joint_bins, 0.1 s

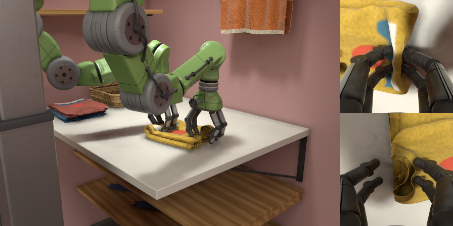R joints -11 -8 27 88 133 136 41, 438 -110 825, -1 6 -100, -18 98 6, 54, tips 18 -35 147, 18 36 147, -18 40 147, -18 -34 146. L joints -21 -18 39 83 140 126 77, 408 50 822, 2 -9 -100, -16 98 -10, 2, tips 18 8 146, 18 -9 146, -18 -10 145, -18 10 147. Torso joints 750. Base. Camera -351 -797 1193, 66 70 -27, 73 -68 -1

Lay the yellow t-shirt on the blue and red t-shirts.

130 128 128 128 128 128 126 106 128 128 128 128 127 128 128 127 128 128 128 128 128 128 128 128 128 128 128 0 128 128 128 128 128 128 128 128 128 128 128 128 128 128 128 128
